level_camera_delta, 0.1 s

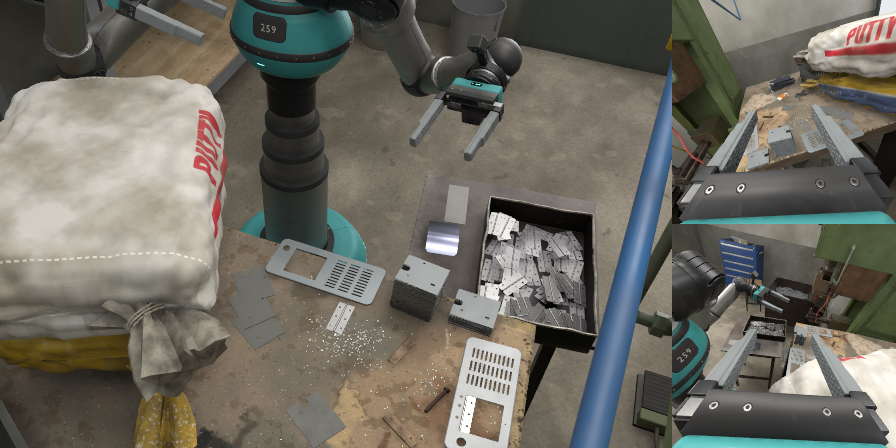R -182 490 891, 92 31 -25, -24 -7 -97, 80. L 175 632 791, -51 15 -84, -83 14 53, 80. Camera 859, 1 71 70, 100 -2 0

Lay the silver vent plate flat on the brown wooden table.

R500500500 L492504497500504495500
